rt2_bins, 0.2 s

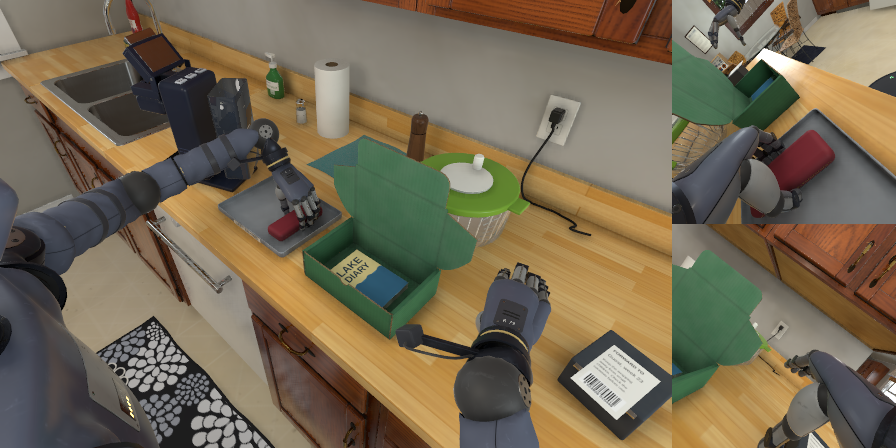R 604 -249 179, 54 19 -82, 77 27 58, 96, tips 15 -12 123, 21 106 124, 4 106 125, -13 107 122, -28 104 102. L 608 284 23, 4 -2 -100, -1 100 -2, 50, tips 17 -15 125, 20 -81 126, 3 -79 126, -13 -79 122, -27 -80 109. Base. Camera 175 -376 685, 49 57 -66, 75 -66 -1

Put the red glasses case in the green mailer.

0 128 128 128 128 128 128 0 128 128 128 128 128 128 128 128 128 128 128 128 128 128 128 128 128 133 128 128 128 164 128 125 127 129 132 126 128 134 127 128 129 127 128 133 128 128 128 128
